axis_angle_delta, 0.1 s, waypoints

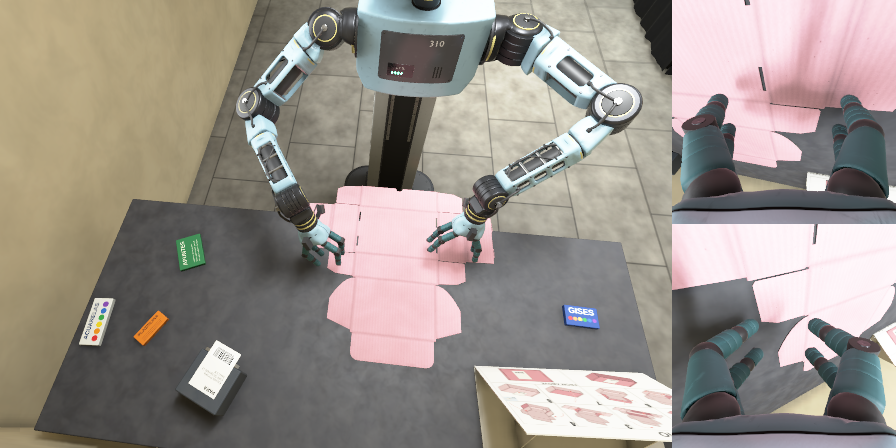R 543 -186 815, 26 41 -87, 5 90 44, 50, tips 18 -34 131, 19 33 131, -19 33 131, -19 -33 131. L 471 162 799, 27 -19 -94, 4 98 -19, 112, tips 19 67 131, 19 -66 131, -19 -66 131, -19 66 131. Base. Camera 961 -89 1807, -47 -8 -88, -12 99 -3

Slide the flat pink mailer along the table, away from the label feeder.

right position: 6.3 -0.9 1.4; rotation: 0.82 0.10 -0.56 14.7; gripper: 5.0; thumb: 0.0 0.1 0.0; index: 0.0 0.1 0.0; middle: 0.0 0.1 0.0; ring: 0.0 -0.1 0.0
left position: -8.7 -6.6 0.0; rotation: 0.98 -0.16 0.14 1.2; thumb: 0.0 0.0 0.0; index: 0.0 0.0 0.0; middle: 0.0 0.0 0.0; ring: 0.0 0.0 0.0
base: 0.0 0.0 0.0
